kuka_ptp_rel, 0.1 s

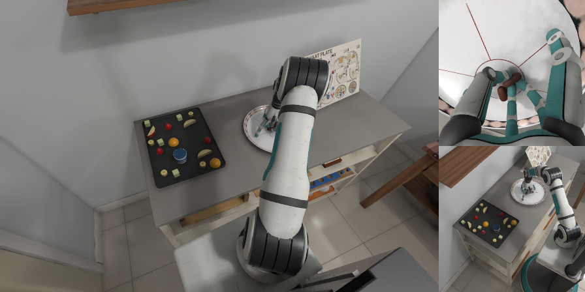R joints 39 51 81 0 48 -28, 546 -395 864, 0 0 -100, 98 -20 0, 16, tips 0 -15 146, 89 -29 145, 9 13 146, -10 14 146, -89 -29 145. Torso joints 700. Base. Camera 11 152 1640, 55 -26 -79, -43 -90 0

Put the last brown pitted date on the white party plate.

PTP_REL {A1 0.06, A2 0.07, A3 0.11, A4 0.00, A5 -0.18, A6 -0.06}
GRIP(1.3)
